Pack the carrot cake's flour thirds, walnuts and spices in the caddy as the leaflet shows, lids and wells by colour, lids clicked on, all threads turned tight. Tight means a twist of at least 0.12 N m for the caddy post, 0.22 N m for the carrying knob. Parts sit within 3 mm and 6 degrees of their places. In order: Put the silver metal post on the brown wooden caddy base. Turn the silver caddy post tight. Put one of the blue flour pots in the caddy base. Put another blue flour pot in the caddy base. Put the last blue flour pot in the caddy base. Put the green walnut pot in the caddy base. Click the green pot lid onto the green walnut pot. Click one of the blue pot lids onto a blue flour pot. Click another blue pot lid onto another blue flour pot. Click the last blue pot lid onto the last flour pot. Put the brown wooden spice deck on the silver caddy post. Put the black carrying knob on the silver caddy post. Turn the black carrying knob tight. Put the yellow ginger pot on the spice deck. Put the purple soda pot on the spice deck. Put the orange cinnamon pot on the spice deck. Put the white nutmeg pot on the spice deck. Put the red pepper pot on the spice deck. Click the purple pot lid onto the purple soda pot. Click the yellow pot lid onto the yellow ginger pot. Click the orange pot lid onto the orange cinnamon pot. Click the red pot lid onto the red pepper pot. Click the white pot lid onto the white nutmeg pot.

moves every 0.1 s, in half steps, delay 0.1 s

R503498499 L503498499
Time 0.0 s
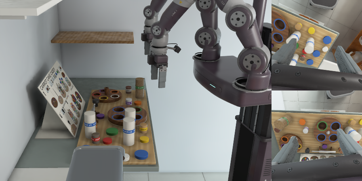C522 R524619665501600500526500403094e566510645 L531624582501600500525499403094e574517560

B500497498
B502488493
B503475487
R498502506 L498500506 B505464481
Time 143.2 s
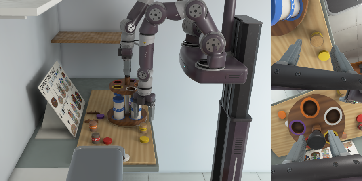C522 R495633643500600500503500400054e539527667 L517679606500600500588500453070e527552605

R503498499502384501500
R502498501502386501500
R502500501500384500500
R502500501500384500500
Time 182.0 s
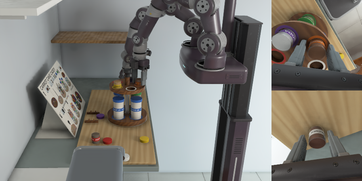C522 R495692731504598520403500523052e518571712 L511648643500600500572500431050e546534622

R504498498500500500490
R502488497500500500490 L504488498
R502474494500500500490 L504474498
R498448489 L504448498
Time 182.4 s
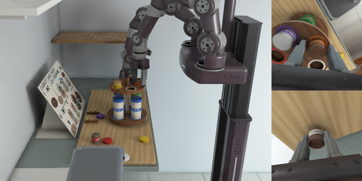C522 R495690731505598519403500523036e518570712 L511646643500600499572500431052e546533622

R498418482 L502418497
R498396477 L504402491
R500388476 L503400481500504500500
R500390471499498497500 L500436457500510500500
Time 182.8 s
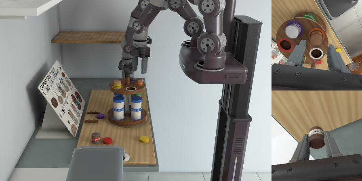C522 R494672728504598520403499523036e521556709 L511629642499600500572500431052e553524618

R503394459499494497500 L495498429498516499500
R509406441498488499500 L488544410498522499500
R518422423497480498500 L480560407498524499500
R525438409497474498500 L471562411500524500500
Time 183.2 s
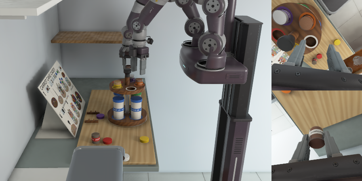C522 R495651718503598520401499516036e528537702 L509630627500600500562500422052e554521611

R531454400497470498500 L462562417499524502500
R534464395497468498500 L453564423499526502500
R535468394496468499500 L442566432499526502500
R534470393496468499500 L434566437498526503500
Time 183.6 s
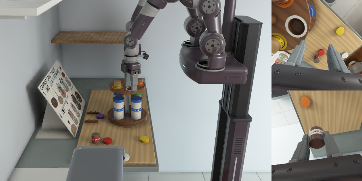C522 R501642697499598519400500494036e538527690 L499644611501600501547500412052e543530605

R535470394497468498500 L431564441498524503500
R535470394498466499500 L430562443499524502500
R535470394498466499500 L430564443499526502500
R531468393498466499500 L431564441498526503500
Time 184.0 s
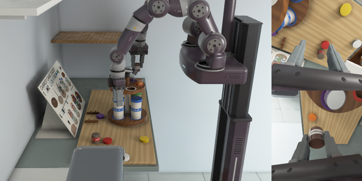C522 R507636677494598518404499473036e547522679 L486656600501600501532501405052e529544598

R523468390498466499500 L430564443498526503500
R513470391498468499500 L431562444498524503500
R499470391498468499500 L432560447498524503500
R482472394500468500500 L444550455498520503500
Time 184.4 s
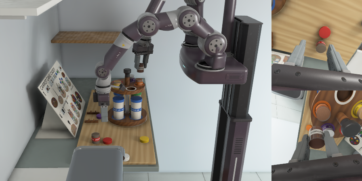C522 R512630654490598516414499450036e554519670 L471670588501600500514500401052e518562591

R467478398500468500500 L461536469499514504500
R461500414500472500500 L478520483501508503500
R462532438499478502500
R470548465499486502500
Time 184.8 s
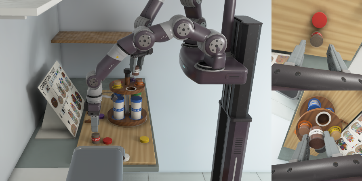C522 R504627631487598515428501430036e551523660 L461679580501600501503501400052e514575587

R483546489
R493530500
R498514503499498502500
hold
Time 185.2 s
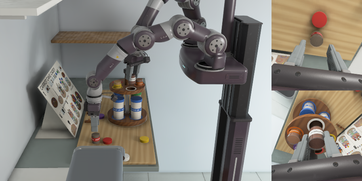C522 R501636628486598514431500427036e545530655 L461679580500600500503500400052e514575587

R503498502
hold
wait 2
R501498506 L501498506
hold
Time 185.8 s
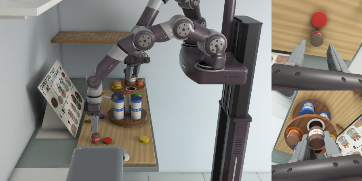C522 R501636628485598514432500427036e545531655 L461679580500600500503500400052e514576587

hold
hold
R502510504 L502512501
R502524504 L502530501497500501500
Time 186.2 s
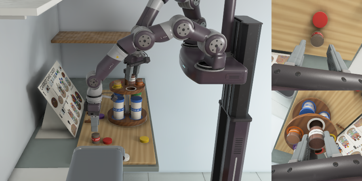C522 R501636629485598514432500427036e545530655 L461679581500600500503500400052e514576587

R499528504 L502542501
R498526503 L502548501
R501520503 L502544501
R503512502 L502532501
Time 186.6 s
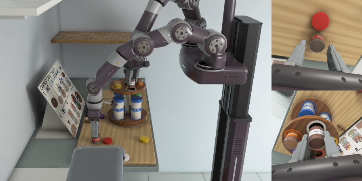C522 R500642629486598514432500427036e543534653 L461688581501600499503499400052e513584588

R503510502 L504516501
R503514502
R502514501 L502498501
R502514501
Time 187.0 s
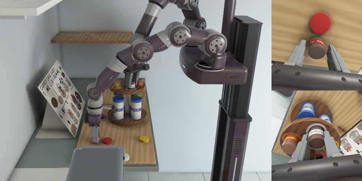C522 R500645629486598514432500427036e542536652 L461692581500600499503499400052e513588587

hold
R503502502
hold
hold
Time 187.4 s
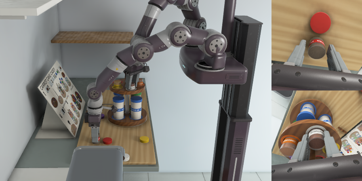C522 R500647629485598514432500427036e541537652 L461692581500600499503499400052e513588587

R502502504500500500520 L502498501500500500460
L502498501500500500460
L503498502500500500460
L503496502500500500490
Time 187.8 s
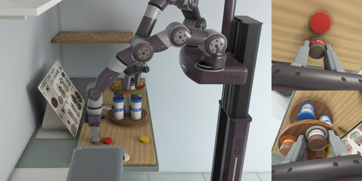C522 R500647629485598514432500427056e541537652 L461693581500600499503499400036e513588587

R504488501 L503488502500500500490
R506474499 L502474501499500502490
R514454500 L501450506
R528432509 L502420511
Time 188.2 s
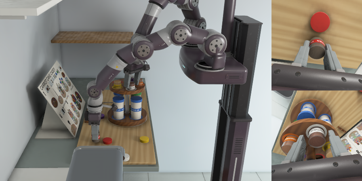C522 R501644629485598514432500427056e542536652 L461689581499600499503499400036e513586587

R545436530498496499500 L504402522
R560470562496494495500 L505398539
R559496588497492493500 L505408561
R546508601497490493500 L504424580
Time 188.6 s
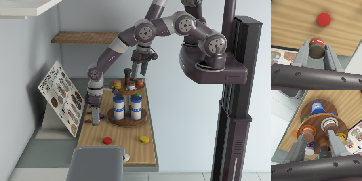C522 R511634637486598511434500425056e550525660 L462669587499600499503499400036e515568590

R521510605498488492500e495478550 L503436589e505476528
R495512608497488491500 L504442594
R473512605496488492500e483496532 L505446600e508462553
R456510598497488493500 L507448601501502498500
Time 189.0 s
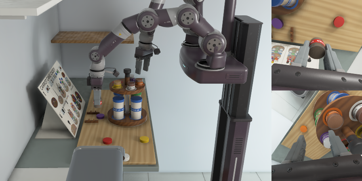C522 R513637659492599507441501419056e550520671 L462656605499600498503498400036e518559600

R444508595497488493500 L508448599
R439510591497488493500 L509448598
R440514590498490496500 L515446597
R442520586498490496500 L526446594
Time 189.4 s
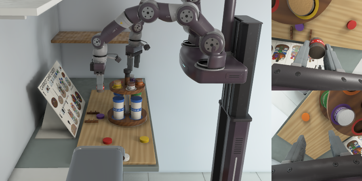C522 R501639679497600503449501414056e541522683 L463645626500600498502498400036e521551612

R450534575498490496500 L542448588
R461552561499492497500 L557448580
R473566544500494500500 L570460568
R483574525 L575476557
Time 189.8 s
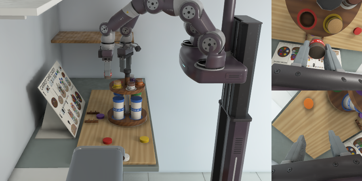C522 R491649693500600500455500411056e530531692 L473635644499600499502499400036e528543621

R493568510 L561496541
R499552502502500501500 L535518519
R500532500 L514524504
L503512499
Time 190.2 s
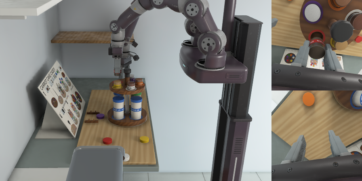C522 R489662696501600500455500410056e522542694 L483636652500600499502499400036e534539625

R501502498
hold
hold
hold
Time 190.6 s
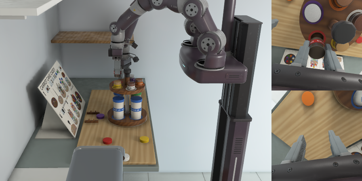C522 R489663696500600500455500411056e521543694 L483637652500600499502499400036e534540626

hold
R502498497 L502500494
hold
R502498497
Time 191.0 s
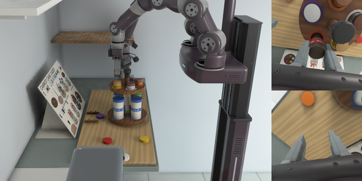C522 R489663695500600500455500411056e521543694 L483637651500600499502499400036e534540625

hold
hold
L503510499
L503522499
L503526499
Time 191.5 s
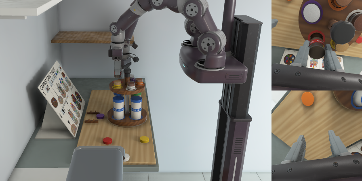C522 R489663695500600500455500411056e521543694 L483637651500600499502499400036e533540625

L501524498
L504524498
L504522498
L503520499
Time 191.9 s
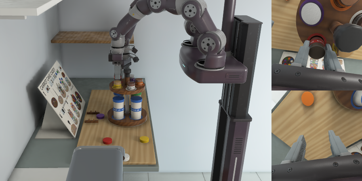C522 R489663695500600500455500411056e521543694 L483644651500600499502499400036e532543626

L501518498
L501510498
L501502498
hold
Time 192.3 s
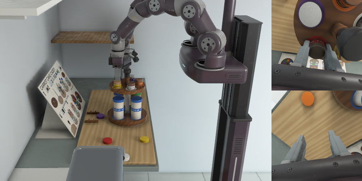C522 R489663695500600500455500411056e521543694 L483648651500600499502499400036e531546627

hold
L504500498500500500520
hold
hold
L501498498
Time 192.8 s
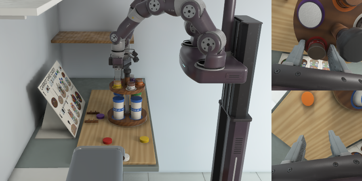C522 R489663695500600500455500411056e521543694 L483648651500600499502499400056e531546627

L501488498
L501472498
R501492496500502500500 L502446494
R495482489500504500500 L501418484
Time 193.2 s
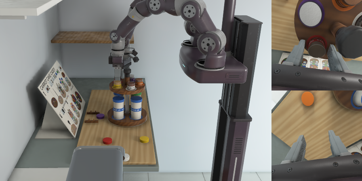C522 R489663695500600500455500411056e521543694 L483645651500600499502499400056e531544626

R479486474500514500500 L495420458
R460502452500530500500 L488452422
R443516435500542500500 L493492396
R434520427499546502500 L510520389
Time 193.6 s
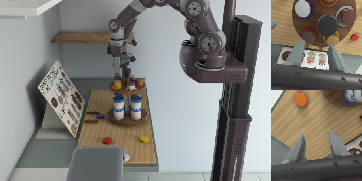C522 R484661690500600500445500417056e520544690 L481631643499600499502499400056e535535620

R433522424499548502500 L531530393
R434522422499550502500 L551532402
R438520420499550502500 L566532409
R441520419498548503500 L572532414
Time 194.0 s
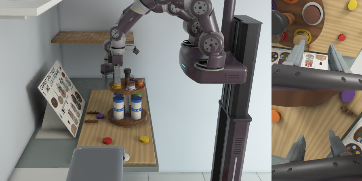C522 R471666676501600501422501437056e513555681 L485636623500600500502500400056e537532609

R449522415498548503500 L576534416
R459524407499550502500 L577534417
R475530411499546502500 L575538420
R498542424498536503500 L573544424
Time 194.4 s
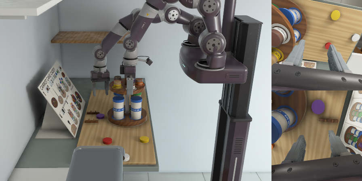C522 R458671656501600501403501474056e510571670 L502644602499600500502500400056e542530600

R511546447498524503500 L565554435500498500500
R517538475499512502500 L553566449
R513524495 L538574465498500499500
R506510502 L522578481
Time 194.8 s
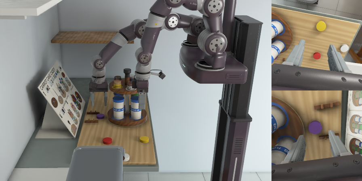C522 R459679644500600501400500493056e511581664 L514654589499600501502501400056e542534591

L511580491
L507580497
L504570501
L503554502
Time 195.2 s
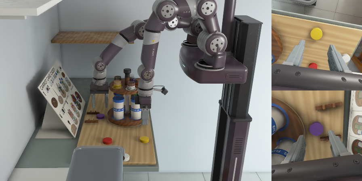C522 R459682644500600501400500493056e511582664 L517673585501600500502500400056e534548588

L502532501
L502512501
hold
hold
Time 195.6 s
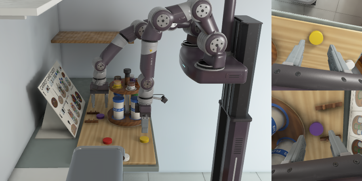C522 R460682644500600501400500493056e511582664 L517681585500600500502500400056e531555587

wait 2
R502498504 L502500504
hold
L502498504
hold
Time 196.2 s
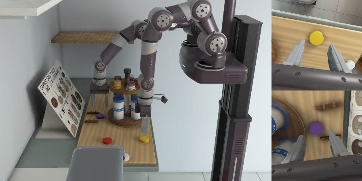C522 R460682644500600501400500493056e511582664 L517682585500600500502500400056e531555587

hold
R503498502500500500495
hold
R502500501
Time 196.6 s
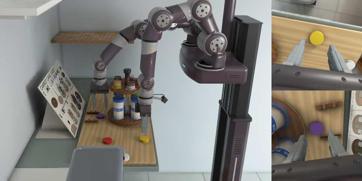C522 R460682644500600501400500493051e511581664 L517681586500600500502500400056e531555588

R502514501
R504532501
R504550501497500501500
R503558499
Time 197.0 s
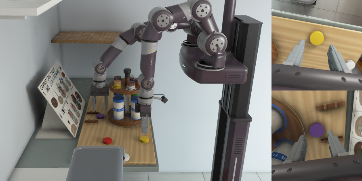C522 R460685644500600501400500493051e511585664 L518681586500600500502500400056e531555588

R502552501
R503538502
R503518502
R502504501
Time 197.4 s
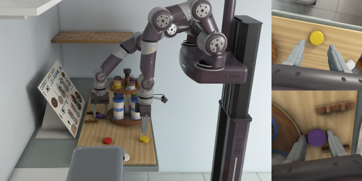C522 R460696644500600500400500493051e512597664 L517681586500600500502500400056e531555588

hold
hold
R502498501500500500460
R502498501500500500460
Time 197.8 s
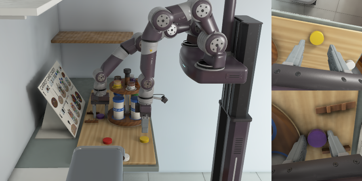C522 R460697644500600500400500493049e512598664 L518681586500600500502500400056e531555588

R503500502500500500460
R503498502500500500490
R502496501500500500490
R500482500499500502490
R499466502
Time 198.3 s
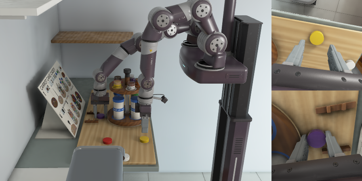C522 R460697644500600500400500493043e512598664 L518681586500600500502500400056e531555588

R496436502
R495412504
R493396503
R493392503
